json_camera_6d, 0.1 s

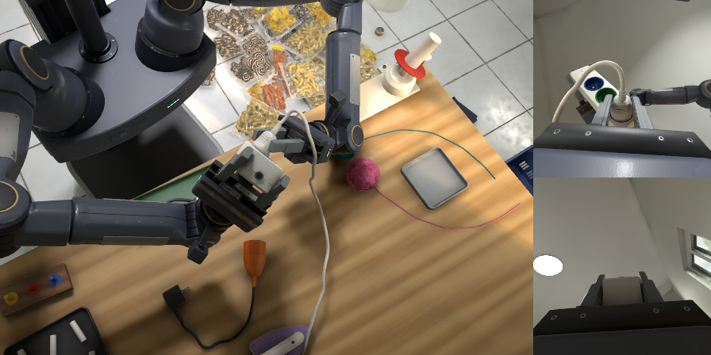R -5 -9 622, 50 -41 -76, 78 60 18, 54. L 2 -64 776, -69 9 -72, -65 -50 57, 32. Camera 960, 8 -37 -93
{"right": {"position": [-0.005, -0.009, 0.622], "rotation": [-0.381, 0.684, -0.622, 0.778, 0.601, 0.185], "gripper": 0.054}, "left": {"position": [0.002, -0.064, 0.776], "rotation": [0.309, -0.861, -0.403, -0.652, -0.500, 0.570], "gripper": 0.032}}

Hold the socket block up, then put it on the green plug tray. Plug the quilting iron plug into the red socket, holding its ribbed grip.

{"right": {"position": [0.001, -0.023, 0.618], "rotation": [-0.445, 0.754, -0.482, 0.793, 0.582, 0.178], "gripper": 0.014}, "left": {"position": [-0.010, -0.053, 0.777], "rotation": [0.293, -0.857, -0.423, -0.650, -0.503, 0.570], "gripper": 0.000}}
